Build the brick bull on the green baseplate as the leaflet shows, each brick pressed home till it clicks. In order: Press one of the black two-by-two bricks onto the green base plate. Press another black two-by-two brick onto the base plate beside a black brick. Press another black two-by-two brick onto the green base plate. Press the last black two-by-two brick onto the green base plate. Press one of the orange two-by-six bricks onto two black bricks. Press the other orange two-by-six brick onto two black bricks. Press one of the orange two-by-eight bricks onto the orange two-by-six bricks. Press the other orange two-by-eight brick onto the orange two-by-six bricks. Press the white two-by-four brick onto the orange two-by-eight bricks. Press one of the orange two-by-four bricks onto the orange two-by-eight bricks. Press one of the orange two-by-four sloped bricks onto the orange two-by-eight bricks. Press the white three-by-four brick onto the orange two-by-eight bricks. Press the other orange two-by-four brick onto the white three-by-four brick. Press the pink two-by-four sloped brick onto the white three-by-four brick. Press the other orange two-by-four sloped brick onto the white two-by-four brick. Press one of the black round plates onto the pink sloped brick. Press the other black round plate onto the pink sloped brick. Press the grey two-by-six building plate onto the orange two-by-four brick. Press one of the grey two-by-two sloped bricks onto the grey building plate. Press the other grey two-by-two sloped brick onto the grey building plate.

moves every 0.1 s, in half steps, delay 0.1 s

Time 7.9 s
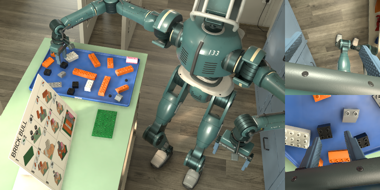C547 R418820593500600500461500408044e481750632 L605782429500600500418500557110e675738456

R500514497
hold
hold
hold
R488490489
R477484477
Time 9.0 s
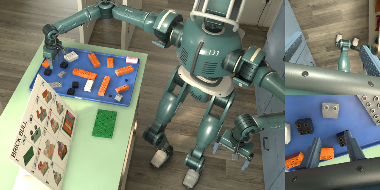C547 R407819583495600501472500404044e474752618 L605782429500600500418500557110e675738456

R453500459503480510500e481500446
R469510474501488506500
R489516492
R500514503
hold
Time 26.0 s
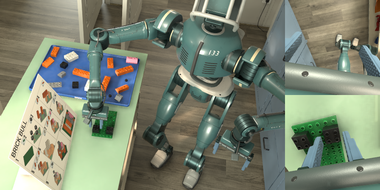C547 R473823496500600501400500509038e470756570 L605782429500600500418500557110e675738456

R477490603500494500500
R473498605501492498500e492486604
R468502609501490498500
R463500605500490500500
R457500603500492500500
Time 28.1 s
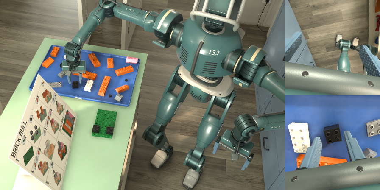C547 R440825562500600500401500490043e477751625 L605782429500600500418500557110e675738456

R500524500
R502520501
R500512500
hold
hold
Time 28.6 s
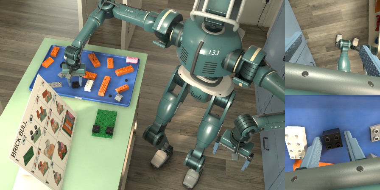C547 R440830562500600500400500490043e476752624 L605782429500600500418500557110e675738456

R500500500500500500460
R500500500500500500460
R500500500500500500460
hold
hold
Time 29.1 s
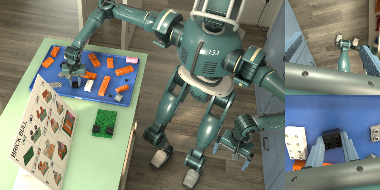C547 R440830562500600500400500490030e476752624 L605782429500600500418500557110e675738456

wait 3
R500472500
R504446495
R521442473500502500500
R539458449503506500500
R552478431503508500500
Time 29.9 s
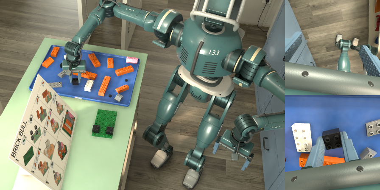C547 R443821558500600500400500491030e476751623 L605782429500600500418500557110e675738456

R556492427500510500500
R558500426500510500500e478500453
R560500425500510500500e478498446
R558500423500510500500e481500443
R558502426500510500500e483506437
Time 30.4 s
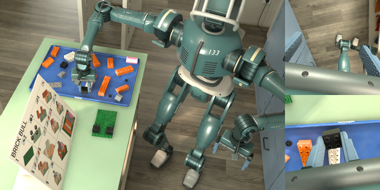C547 R458819539500600501400500500030e471751610 L605782429500600500418500557110e675738456

R558502426500510500500e484502435
R560502425500510500500
R554510428500508500500
R547524438500506500500
R529538462
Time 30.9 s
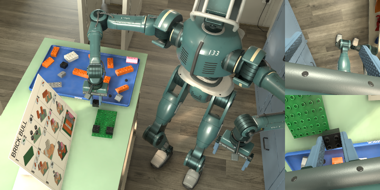C547 R471820522500600502400500508030e468752595 L605782429500600500418500557110e675738456

R511542486
R502528501
R499510502
hold
R500500500
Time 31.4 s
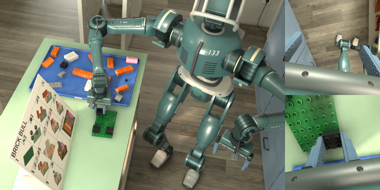C547 R475827517500600502400500509030e468755589 L605782429500600500418500557110e675738456

hold
R500504500
R499508502
R499508502
R500506500
R500508500
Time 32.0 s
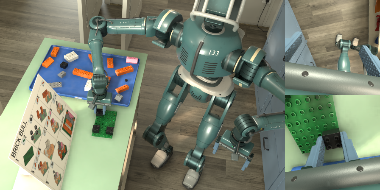C547 R475829517500600502400500509030e468756589 L605782429500600500418500557110e675738456

R500510500
R500512500
R500518500
R500524500
R500524500498500499500
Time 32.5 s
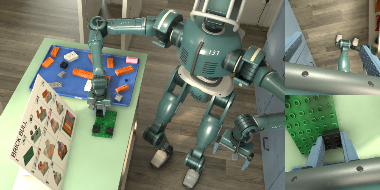C547 R475830517500600501400500509030e468756589 L605782430499600500418500557110e675738456

R500526500
hold
hold
R500514500
R500502500500500500510
R500500500500500500508
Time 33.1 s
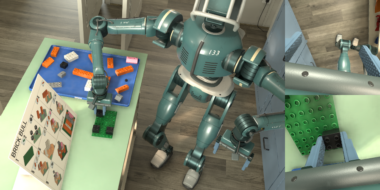C547 R475830517500600500400500510032e468757590 L605782429500600500418500557110e675738456

hold
hold
R500496500
R500476500
R496456505
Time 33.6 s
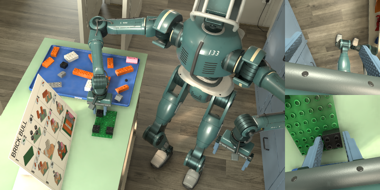C547 R475829517500600501400500510038e468757590 L605782429500600500418500557110e675738456

R476458535500504500500
R455476566500506500505
R443490585500508500500
R440498590500510500500
R441500588500510500500
